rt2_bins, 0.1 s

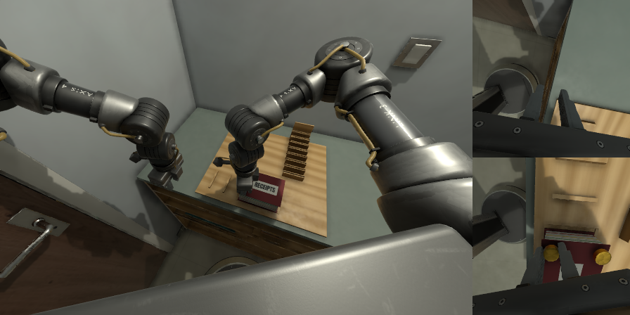R 390 -88 92, 0 0 -100, 98 -20 0, 23. L 451 161 110, 7 12 -99, 87 -50 0, 26. Base. Camera 125 -13 611, 62 -11 -78, -18 -98 0

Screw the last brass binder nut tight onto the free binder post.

0 128 128 128 129 128 104 255 128 128 128 128 128 128 195 128 128 128
